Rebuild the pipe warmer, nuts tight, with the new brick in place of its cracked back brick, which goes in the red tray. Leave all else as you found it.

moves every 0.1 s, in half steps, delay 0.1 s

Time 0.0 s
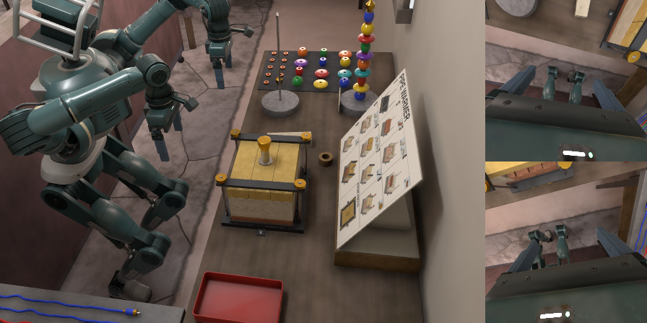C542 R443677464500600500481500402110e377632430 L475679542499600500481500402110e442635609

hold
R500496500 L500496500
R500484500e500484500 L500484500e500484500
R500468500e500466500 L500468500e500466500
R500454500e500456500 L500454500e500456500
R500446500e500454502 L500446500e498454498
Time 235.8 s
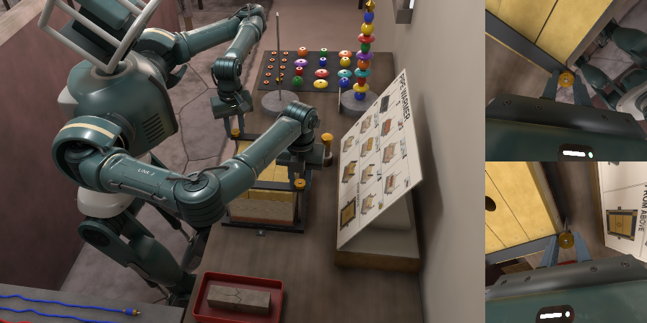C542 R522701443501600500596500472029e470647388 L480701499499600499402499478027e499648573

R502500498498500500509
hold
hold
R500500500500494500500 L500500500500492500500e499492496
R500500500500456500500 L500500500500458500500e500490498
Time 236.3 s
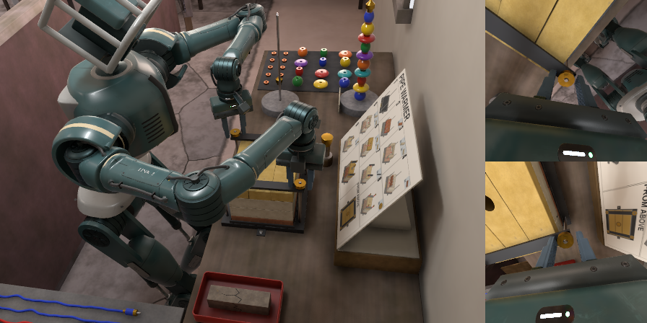C542 R523701442500600500596499472038e470647388 L480701499500600500403500478038e499647573

R500500500500418500500 L500500500500420500500
R500500500500402500500 L500500500500402502500
R500500500500398500500 L500500500498400502500e496488503
R500500500500396500500 L500500500498400500500
R500500500500396500500 L500500500500400500500
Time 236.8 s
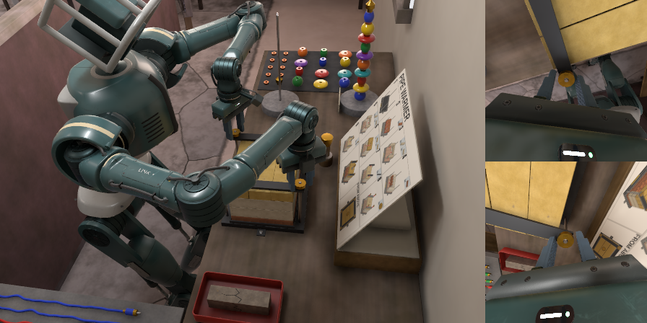C542 R523701442500600500591500541038e470648388 L480701499500600500439500420038e498645572

R500500500500396500500 L500500500500398500500
R500500500500396500500 L500500500498398500500e496484501
R500500502502398498500 L500500500498400500500
R500500502502396498500 L500500500498398500500
R500500500500396500500 L500500500500398500500
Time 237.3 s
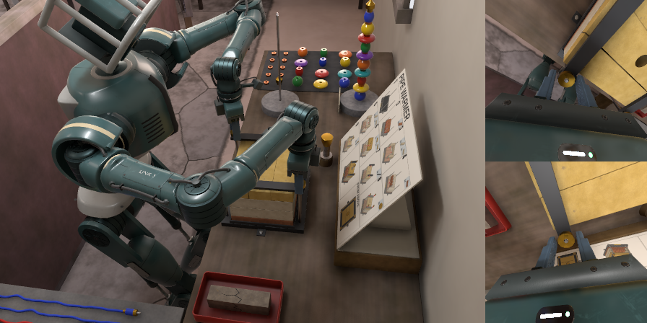C542 R523701442500600500517500598038e470649388 L480701500500600500530500405038e498642573

R500500500500398500500 L500500500500400500500
R500500500500396500500 L500500500498400500500e496484501
R500500498500396500500 L500500500498398500500
R500500500500396498500 L500498500498398500500
R500500500500396498500 L500500500498398500500
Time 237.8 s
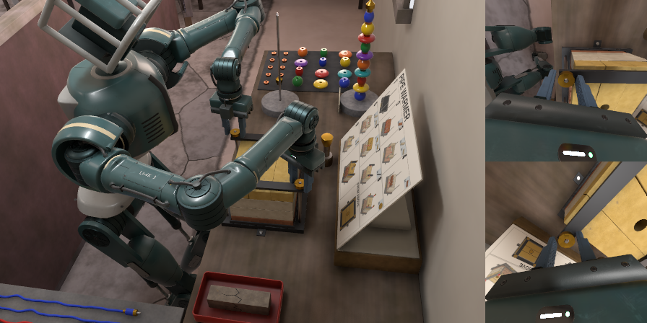C542 R523701442500600500428500569038e470650388 L480701500500600500595500470038e497639572

R500500500500396500500e500498500 L500500500498398500500
R500500500500398500500 L500500500500400500500
R500500500500398500500 L500500498500400502500e498482498
R500500500500396500500 L500500498498400502500
R502500500500396500500 L500498500498398500500
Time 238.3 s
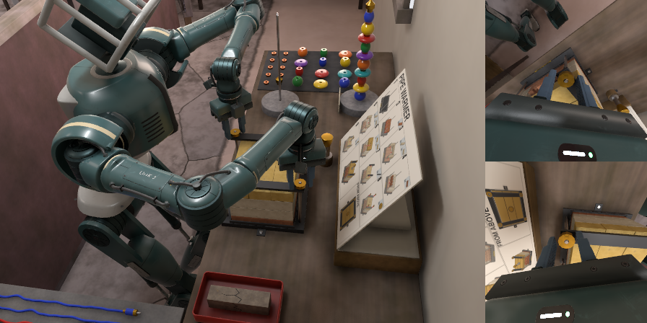C542 R523701442500600500402500479038e470651388 L480701499500600500580500560038e497636572

R500500500500396498500 L500500502500398500500
R500500500500396500500 L500500500500398500500e497484496
R500500500500396500500 L500500498500400500500
R500500500500398500500 L500500500498400500500
R500500500500398500500 L500500500498398500500e495484503
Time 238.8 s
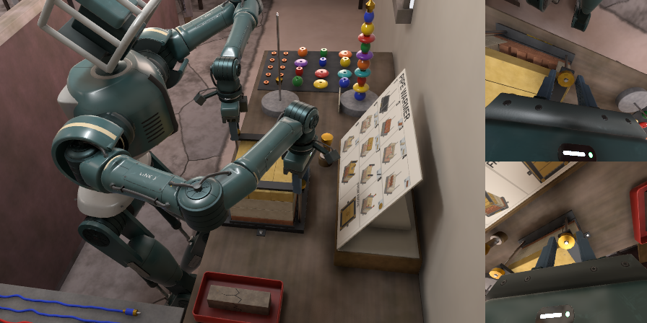C542 R523701442500600500463500407038e470651388 L480701499500600500497500600038e496632572

R500500500500396500500 L500500500498398500500
R500500500500404500500e500496500 L500500500500406502500
R500500500500440500500 L500500500500442502500
R500500500500478500500 L500500500500480500500
hold
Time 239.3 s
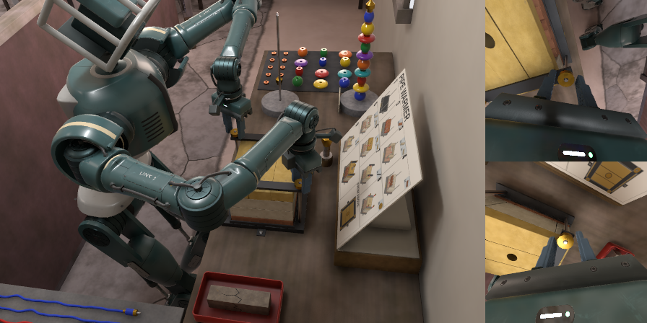C542 R523701442500600500544500410038e470651388 L480701499500600500424500565038e495629571

R500500500500500500480 L500500500500500500480
hold
hold
hold
hold
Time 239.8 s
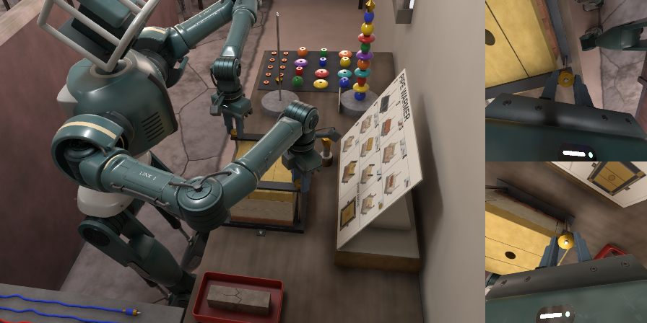C542 R523701443500600500546500411029e470651388 L480701499500600500423500564028e495629571

hold
R502500498500544500500 L500500500500544500500
R502500498500588500500 L500500500500588500500
R502500498500604500500 L500500500502602500500
R500500498500606500500 L500500500502602498500
R500500498500606500500 L500500500502604498500e501508504
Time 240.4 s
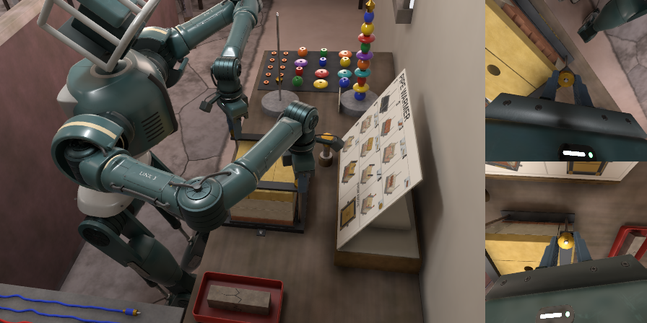C542 R523701442500600500497500400029e470651388 L480701499500600500465500594028e496632572

R500500500500606500500e498494498 L500500500502604500500
R500500500500604500500 L500500500502602500500
R500500500500602502500 L500500500500602500500
R502500500500604502500 L500500500500604500500
R502500500500604500500 L500500500502602500500e504508501
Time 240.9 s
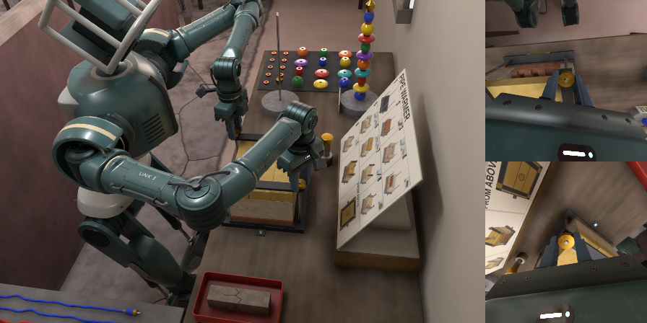C542 R523701442500600500415500447029e470650388 L480701499500600500558500582027e496635572

R502500500500604500500 L500500500502602500500
R502500502500604500500 L500500500502604498500
R502500502500604500500 L500500500502604498500e504510499
R502500502500604500500 L500500500502604498500
R504500501500604500500 L500500500502602498500
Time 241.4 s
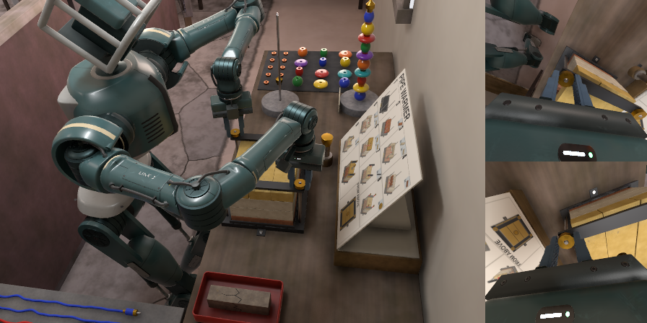C542 R522701442501600500409500541029e470650388 L480701499500600500600500499027e497639572

R504500501500604502500 L500500500500602500500e500506500
R504500501500604500500 L500500500500604500500
R504500499500604500500 L500500500502604500500
R504500499500604500500 L500500500502604498500
R502500500500604500500 L500500502502602498500e501504504
